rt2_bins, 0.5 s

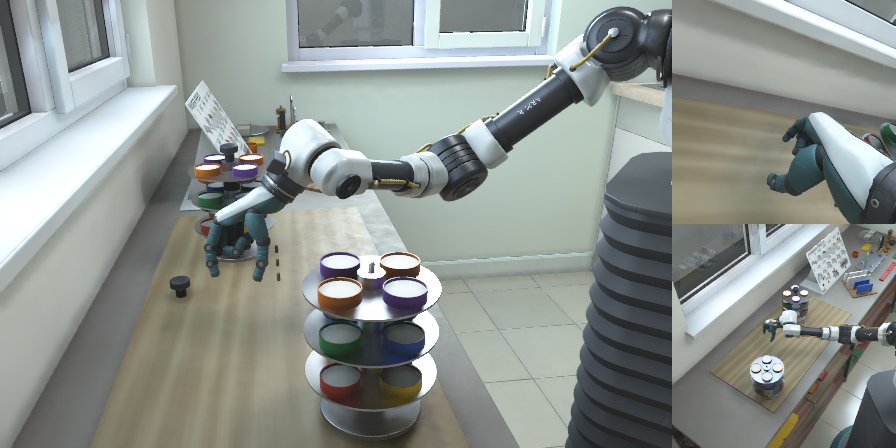R 532 -590 107, 28 11 -95, 38 -93 0, 36, tips 15 12 125, 16 82 125, 6 44 74, -10 41 66, -21 39 60. Base. Camera 1108 23 504, -75 -55 -36, -58 81 -1

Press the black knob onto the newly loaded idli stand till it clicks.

0 128 129 129 128 128 128 159 128 128 128 128 128 128 128 128 128 128 128 128 128 128 128 125 110 128
